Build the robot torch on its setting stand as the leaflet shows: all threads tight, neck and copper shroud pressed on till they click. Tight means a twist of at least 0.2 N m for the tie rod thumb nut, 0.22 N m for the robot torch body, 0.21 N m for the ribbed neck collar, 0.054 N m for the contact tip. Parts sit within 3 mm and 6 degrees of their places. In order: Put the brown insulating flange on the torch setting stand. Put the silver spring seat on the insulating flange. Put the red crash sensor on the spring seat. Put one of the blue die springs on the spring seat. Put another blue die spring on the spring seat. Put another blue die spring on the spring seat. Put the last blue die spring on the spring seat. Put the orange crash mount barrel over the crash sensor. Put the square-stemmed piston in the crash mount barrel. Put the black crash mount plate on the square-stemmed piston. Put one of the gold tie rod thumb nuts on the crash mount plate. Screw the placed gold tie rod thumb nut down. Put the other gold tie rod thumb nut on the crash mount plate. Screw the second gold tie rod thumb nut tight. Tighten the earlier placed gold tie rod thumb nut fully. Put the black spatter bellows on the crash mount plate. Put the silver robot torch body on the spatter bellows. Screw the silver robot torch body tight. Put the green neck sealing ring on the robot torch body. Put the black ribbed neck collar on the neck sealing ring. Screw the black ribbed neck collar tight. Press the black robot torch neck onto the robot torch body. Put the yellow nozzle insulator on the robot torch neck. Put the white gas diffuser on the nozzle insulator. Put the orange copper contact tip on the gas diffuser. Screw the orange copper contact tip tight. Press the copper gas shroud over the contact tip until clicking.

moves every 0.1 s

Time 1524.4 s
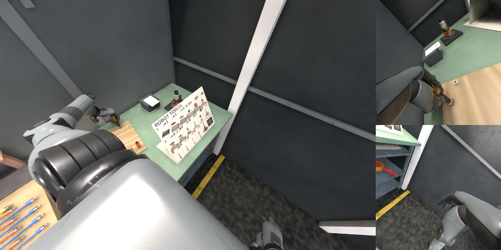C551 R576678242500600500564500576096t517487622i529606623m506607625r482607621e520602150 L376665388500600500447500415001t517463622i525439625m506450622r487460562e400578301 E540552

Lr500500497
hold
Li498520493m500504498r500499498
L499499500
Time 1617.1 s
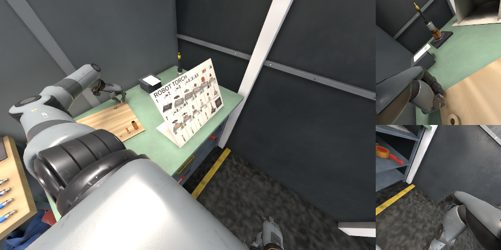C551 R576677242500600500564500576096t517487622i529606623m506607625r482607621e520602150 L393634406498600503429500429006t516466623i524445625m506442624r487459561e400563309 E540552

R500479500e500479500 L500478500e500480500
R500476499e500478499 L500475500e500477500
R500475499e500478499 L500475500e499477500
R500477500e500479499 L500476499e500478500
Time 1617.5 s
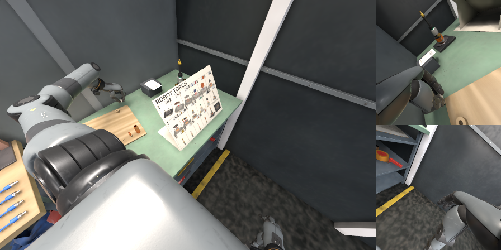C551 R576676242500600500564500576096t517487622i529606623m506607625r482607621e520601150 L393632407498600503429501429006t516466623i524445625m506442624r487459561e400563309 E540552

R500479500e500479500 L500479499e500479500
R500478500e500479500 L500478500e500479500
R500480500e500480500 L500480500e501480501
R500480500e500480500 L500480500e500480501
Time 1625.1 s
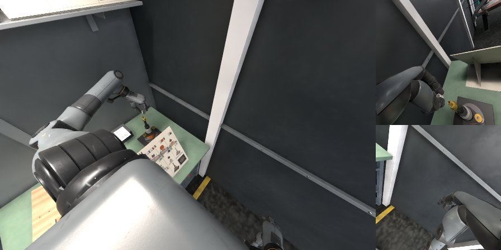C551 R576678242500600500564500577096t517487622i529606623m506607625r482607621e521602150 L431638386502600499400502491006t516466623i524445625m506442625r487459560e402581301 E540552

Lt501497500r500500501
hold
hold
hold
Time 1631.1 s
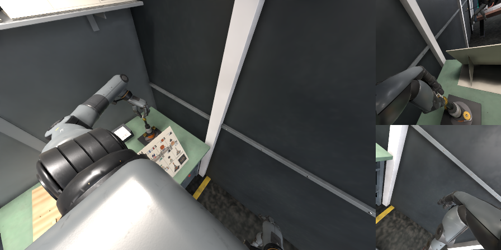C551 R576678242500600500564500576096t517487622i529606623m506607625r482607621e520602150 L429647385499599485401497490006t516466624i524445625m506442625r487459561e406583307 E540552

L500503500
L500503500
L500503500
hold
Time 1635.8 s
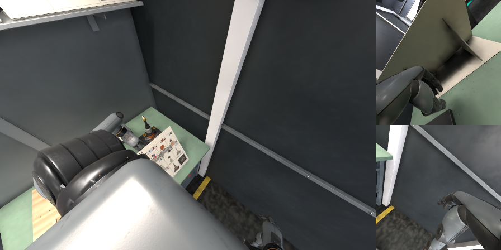C551 R576678242500600500564500576096t517487622i529606623m506607625r482607621e520602150 L420684348520597512417511555020t517471624i525435625m506435625r487460566e405597283 E540552

hold
L500500500 B497500500
B489500500
B479500500
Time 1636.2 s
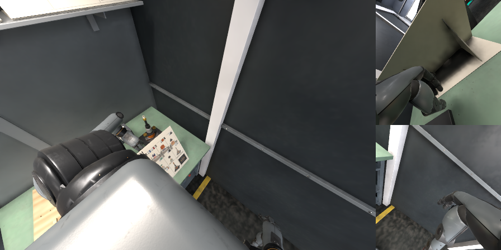C551 R576678242500600500564501576096t517487622i529606623m506607625r482607621e519602149 L420684347520597512417510554020t517471624i525435625m506435625r487460566e404597282 E540552

B468500500
B459500501
B451500501
B444500501
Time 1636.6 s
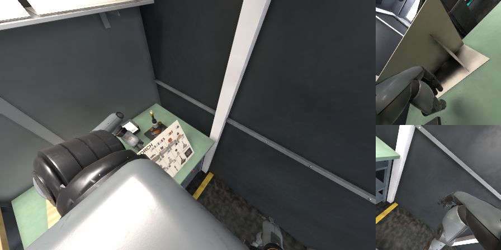C551 R576678242500600500564500576096t517487622i529606623m506607625r482607621e520602150 L420684348520597512417510554020t517471624i525435625m506435625r487460566e405597283 E540552

B438500500
B435500500
B434500500
B433500500
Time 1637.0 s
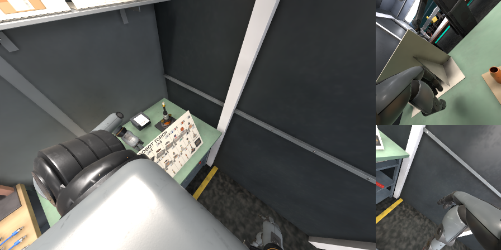C551 R576678242500600500564500576096t517487622i529606623m506607625r482607621e520602150 L420684348520597512417510554020t517471624i525435625m506435625r487460566e405597283 E540552

B435500500
B439500500
B445500500
B451500500
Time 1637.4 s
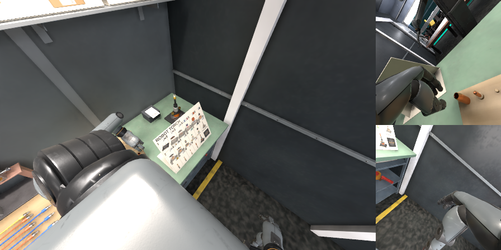C551 R577678243500600500564500576096t517487622i529606623m506607625r482607621e521602151 L421684348520597512417510554020t517471624i525435625m506435625r487460566e406597284 E540552

B460500500
B470500500
B480500500
B490500500
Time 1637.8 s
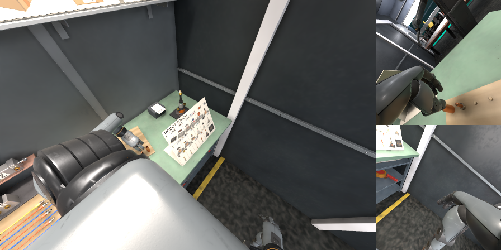C551 R577678243500600500564500576096t517487622i529606623m506607625r482607621e521602151 L421684348520597512417510554020t517471624i525435625m506435625r487460566e406597284 E540552

hold
hold
hold
hold
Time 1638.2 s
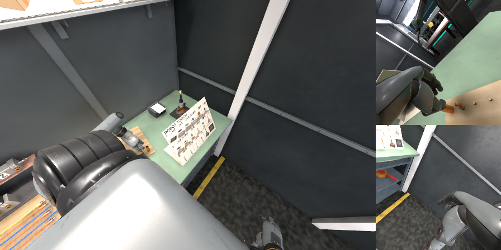C551 R576678242500600500564500576096t517487622i529606623m506607625r482607621e520602150 L420684348520597512417510554020t517471624i525435625m506435625r487460566e405597282 E540552

hold
L499509501498498503500
L499518503495497505500
L500520505494496506500
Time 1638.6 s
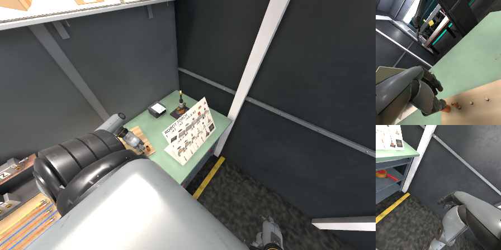C551 R576678243500600500564500576096t517487622i529606623m506607625r482607621e521602151 L420688349516598509415509552020t517472624i525435625m506435625r487460566e407598287 E540552

L500518505495496506500
L499516502497498504500
L499513500
L500510499
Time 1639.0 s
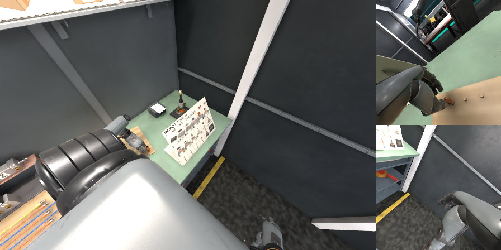C551 R576678242500600500564500576096t517487622i529606623m506607625r482607621e520602150 L419695349511599504413507549020t517471624i525435625m506435625r487460566e412600291 E540552

L500507499
L500504500
hold
hold
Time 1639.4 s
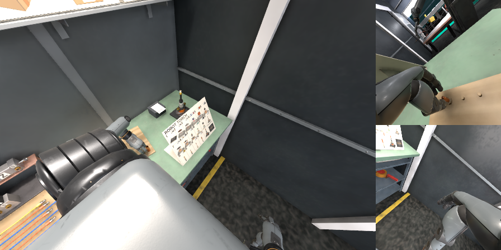C551 R576678242500600500564500576096t517487622i529606623m506607625r482607621e520602150 L419697349510599505413507549020t517471624i525435625m506435625r487460566e413601293 E540552

hold
L500503499
L500508499
L500509500
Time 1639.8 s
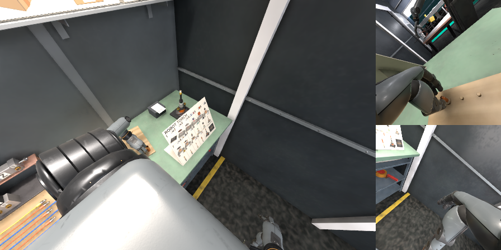C551 R576678242500600500564500576096t517487622i529606623m506607625r482607621e520602150 L420699349511599505413507549020t517471624i525435625m506435625r487460566e414602294 E540552

L499507500
L499505500
L500504499
hold
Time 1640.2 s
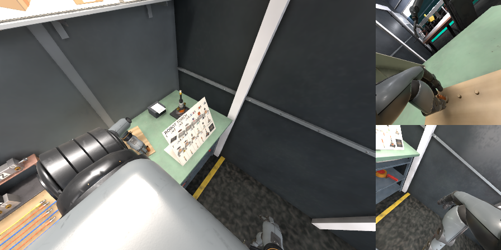C551 R576678242500600500564500576096t517487622i529606623m506607625r482607621e520602150 L419701349511599505413507549020t517471624i525435625m506435625r487460566e416602295 E540552

hold
hold
L500501501
L500502501
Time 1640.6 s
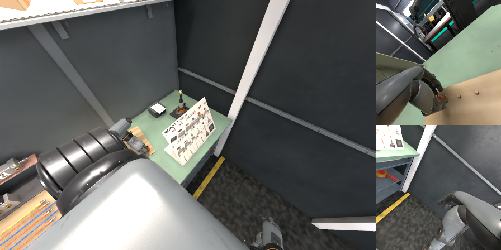C551 R576678242500600500564500576096t517487622i529606623m506607625r482607621e520602150 L419702349511599505413507549020t517471624i525435625m506435625r487460566e416603296 E540552

L500502500
hold
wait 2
Lt500494500i499506500m500505500
hold
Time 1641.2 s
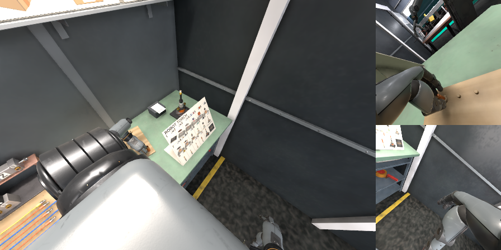C551 R576678242500600500564500576096t517487622i529606623m506607625r482607621e520602150 L419702349510599505413507549018t517470624i525436625m506436625r487460566e417603296 E540552

Lt500495500i499507500m500505500
Lt500495500i499507500m500505500
Lt500495500i499507500m500505500
Lt500495500i499506499m500505500
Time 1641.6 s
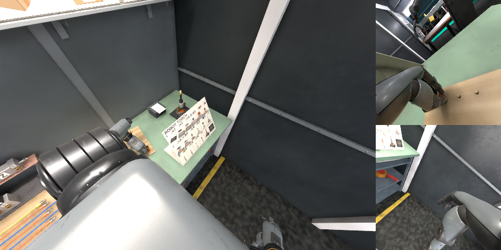C551 R576678242500600500564500576096t517487622i529606623m506607625r482607621e520602150 L419702349510599505413507549004t517464624i524445626m506443625r487460566e417603296 E540552

Lt500498500m500501500
Lt500494498i500504499m500502499r500500499
Lt501490496i500505498m500504497r500500497
Lt501490496
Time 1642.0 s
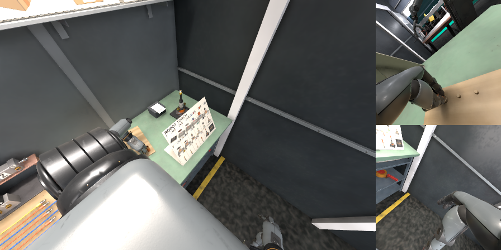C551 R576678242500600500564500576096t517487622i529606623m506607625r482607621e520602150 L419702349510599505413507549001t517463624i524447625m506443625r487460565e417603296 E540552

Lt501489497i499506498m500506498r500500497
Lt501490497m500506498r500500497
Lr500500497
Lr500500497
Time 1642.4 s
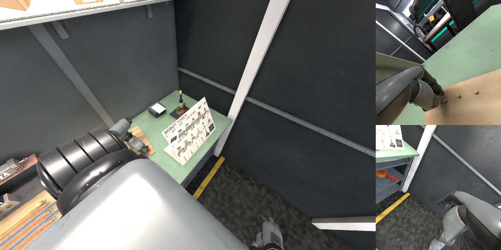C551 R576678242500600500564500576096t517487622i529606623m506607625r482607621e520602150 L419702349510599505413507549000t517462624i524448625m506444625r487460561e417603296 E540552

hold
L500499500r500499497
L500497500
L500494500
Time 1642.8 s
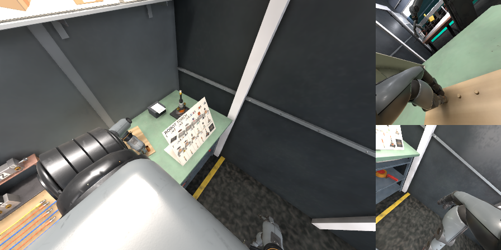C551 R576678242500600500564500576096t517487622i529606623m506607625r482607621e520602150 L419701349510599505413507549000t517462624i524448625m506444625r487459558e416603296 E540552

L500492500r500499499
L500490500
L500488500
L500488500
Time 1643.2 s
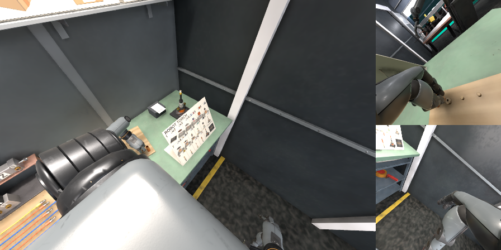C551 R576678242500600500564500576096t517487622i529606623m506607625r482607621e520602150 L419697349510599505413507549000t517462624i524448625m506444625r487458557e413601293 E540552

L500489499
L500492499
hold
hold
hold
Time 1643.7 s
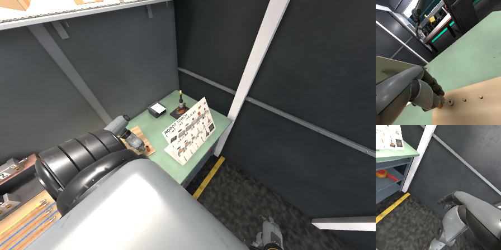C551 R576678242500600500564500576096t517487622i529606623m506607625r482607621e520602150 L419694349510599505413507549000t517462624i524448625m506444625r487458557e411600290 E540552

hold
hold
L501485505500497500500
L503468511500495500500
L506458518500492500500i500504499m500507497r500499499
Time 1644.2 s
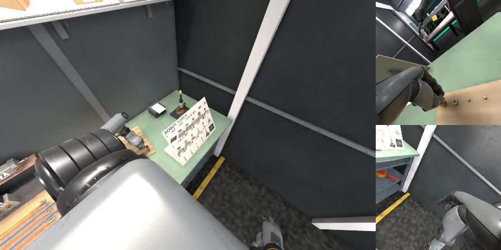C551 R576678242500600500564500576096t517487622i529606623m506607625r482607621e520602150 L420687351510599505411507545000t517462624i524448625m506444625r487458557e408598288 E540552

L508456523500489499500
L509455527500488498500
L509455529500487498500e491488503
L509456530500487499500
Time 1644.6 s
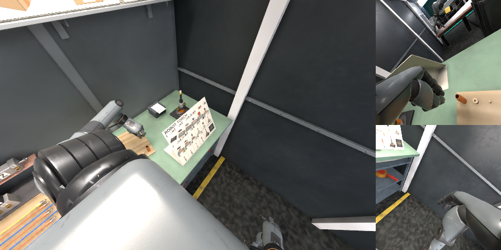C551 R576678242500600500564500576096t517487622i529606623m506607625r482607621e520602150 L423667363510599507405508529000t517462624i524449625m506444625r486457556e404593288 E540552

L510456530500487499500
L510456529500486499500
L510457530500486499500
L510460529501487499500
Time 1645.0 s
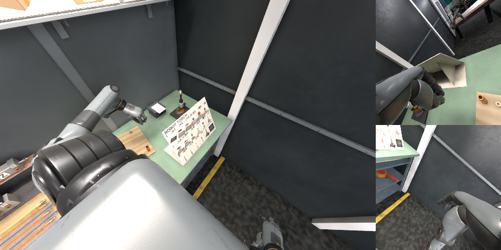C551 R576678242500600500564500576096t517487622i529606623m506607625r482607621e520602150 L428648376510599509401509508000t517462624i524449625m506444625r486457556e402589291 E540552

L509464527501488499500
L506472521500490499500
L504481514500493499500
L503490507
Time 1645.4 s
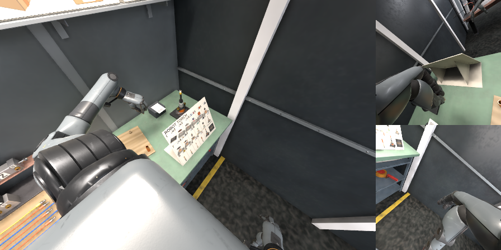C551 R576678242500600500564500576096t517487622i529606623m506607625r482607621e520602150 L431635385509599510401510493000t517462624i524449625m506444625r486457556e402587295 E540552

hold
L500500500501500500500
hold
hold
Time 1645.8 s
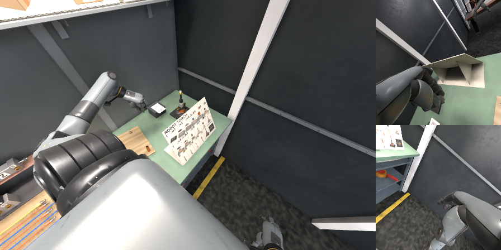C551 R576678242500600500564500576096t517487622i529606623m506607625r482607621e520602150 L431635386509599511401510493000t517462624i524449625m506444625r486457556e402587295 E540552

B505500500
B515500500
B526500500
B536500500
